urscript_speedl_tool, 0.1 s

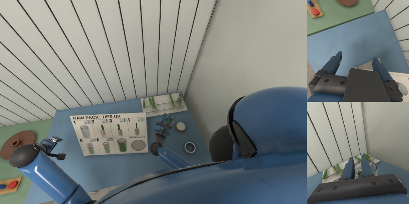R 94 685 390, 34 0 94, 94 0 -34, 23. L -536 642 170, -37 87 33, 42 -16 89, 94. Base. Camera 830, 0 80 60, 100 0 0

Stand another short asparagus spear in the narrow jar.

speedl(in_tool([0.070, 0.006, -0.105, 0.00, -0.03, 0.08]), a=5) # right
rq_move(184) # right
speedl(in_tool([0.000, 0.000, 0.000, 0.00, 0.00, 0.00]), a=5) # left
rq_move(0) # left
set_base([0.000, 0.000, 0.00])
